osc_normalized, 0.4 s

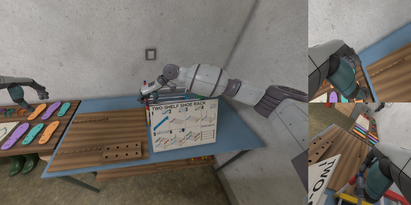R 669 -25 213, 1 11 -99, 8 99 11, 4, tips 24 41 133, 27 75 135, 9 55 79. L 618 511 335, -3 -2 -100, -100 -1 3, 70, tips 21 -13 153, 30 -103 154, 6 -103 155. Base. Head -7 43. Camera 174 -10 690, 72 -9 -69, -12 -99 0

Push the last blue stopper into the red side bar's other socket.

[-0.001, 0.000, -0.041, 0.000, 0.000, 0.000, 0.93, -0.006, -0.044, 0.016, -0.011, 0.044, 0.016, 0.000, -0.004, -0.001, 0.000, 0.000, 0.000, 0.000, 0.000, 0.000, -0.18, 0.000, 0.000, 0.000, 0.000, 0.000, 0.000, 0.000, 0.000, 0.000, 0.000, 0.000, 0.000, 0.000, 0.000]
